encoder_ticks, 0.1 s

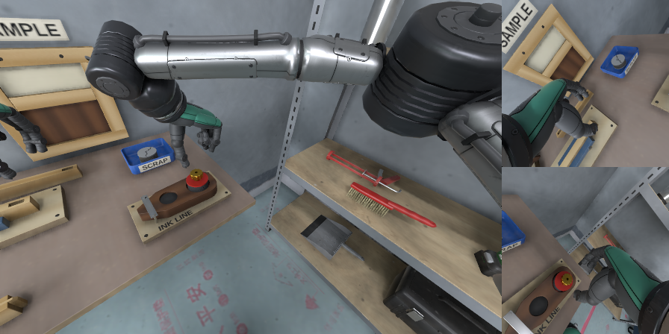R joints 128 11 -101 88 79 -103 117, 564 -6 142, 0 -1 -100, 70 -71 0, 58, tips 14 10 124, 24 83 125, 7 84 125, -10 41 61, -22 40 55. L joints 99 72 -65 111 72 -78 37, 574 302 157, 0 0 -100, -100 1 0, 60, tips 15 -9 124, 23 -84 126, 6 -84 125, -10 -40 66, -21 -39 59. Torso joints 130. Base. Camera 215 -22 391, 73 -23 -64, -24 -97 7
3507,2175,902,3051,2948,873,3381,58,14,10,124,24,83,125,7,84,125,-10,41,61,-22,40,55,3177,2864,1308,3305,2867,1160,2469,60,15,-9,124,23,-84,126,6,-84,125,-10,-40,66,-21,-39,59,130,0,0,2048

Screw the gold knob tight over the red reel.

3546,2298,932,3198,2943,910,3270,63,15,8,124,24,85,125,6,85,125,-10,42,65,-21,39,59,3175,2863,1306,3304,2864,1163,2470,60,15,-9,124,23,-84,126,6,-84,125,-10,-40,65,-21,-39,59,132,0,0,2048
